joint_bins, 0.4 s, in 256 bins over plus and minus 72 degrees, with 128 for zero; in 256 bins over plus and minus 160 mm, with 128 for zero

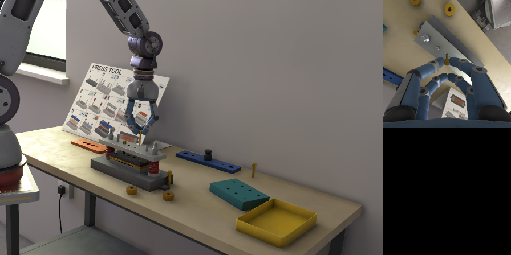R joints -10 17 124 0 40 -146, 712 73 953, 0 0 -100, -91 41 0, 6, tips 19 -11 147, 18 11 147, -18 7 146, -18 -5 146. Torso joints 395. Camera 214 -1160 1308, 46 85 -25, 89 -46 8

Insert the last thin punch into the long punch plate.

128 129 128 128 127 128 0 128 128 128 128 128 128 128 128 128 128 128 128 128
